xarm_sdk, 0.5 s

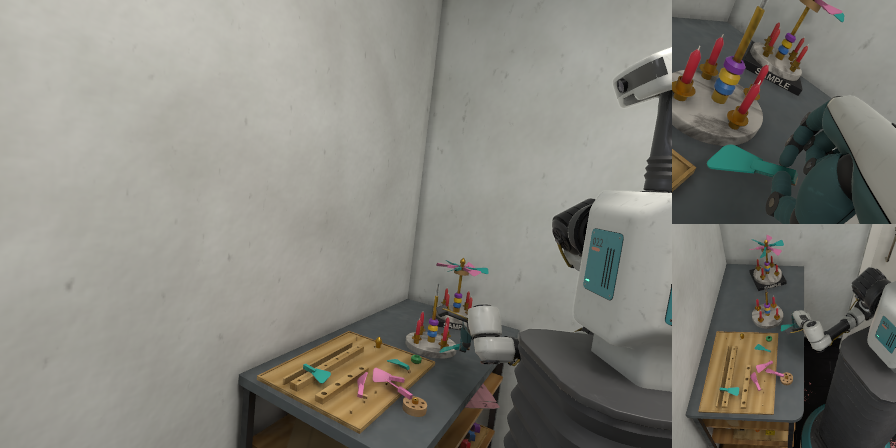R 153 -444 93, 5 -39 -92, -27 -89 37, 1, tips 17 35 107, 19 55 109, 7 45 62, -10 43 56, -22 42 51. Base. Camera 471 679 545, 7 -99 -12, -99 -9 9
arm.set_servo_cartesian([152.7, -444.5, 92.6, 158.1, -8.5, -13.7])
arm.set_gripper_position(5)
arm.move_thumb(17.5, 34.7, 107.0)
arm.move_index(18.5, 55.2, 108.6)
arm.move_middle(6.5, 45.2, 62.2)
arm.move_ring(-10.3, 43.3, 56.0)
arm.move_little(-22.2, 41.6, 50.7)
base.move(0.0, 0.0, 0.0)

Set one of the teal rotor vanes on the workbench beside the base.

arm.set_servo_cartesian([136.7, -454.0, 32.3, 150.9, -16.5, -18.7])
arm.set_gripper_position(0)
arm.move_thumb(18.0, 41.1, 104.2)
arm.move_index(19.9, 49.4, 104.9)
arm.move_middle(6.5, 45.2, 62.1)
arm.move_ring(-10.4, 43.5, 56.3)
arm.move_little(-21.7, 41.8, 51.5)
